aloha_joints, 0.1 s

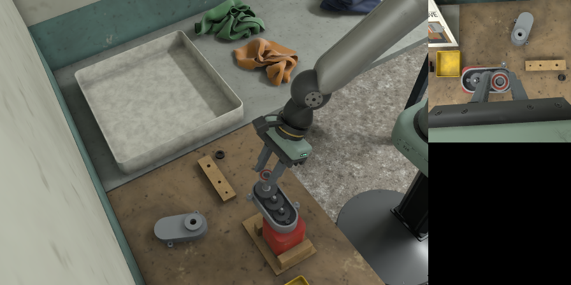R joints 1 15 -12 119 26 22 143, 552 -74 229, 46 3 -89, 6 -100 0, 34. Torso joints 540. Camera 832 335 987, -23 -57 -79, -87 48 -9
[0.012, 0.256, -0.202, 2.081, 0.457, 0.383, 2.496, 0.30, 0.540]

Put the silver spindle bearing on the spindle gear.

[0.021, 0.266, -0.192, 2.087, 0.472, 0.368, 2.480, 0.01, 0.540]
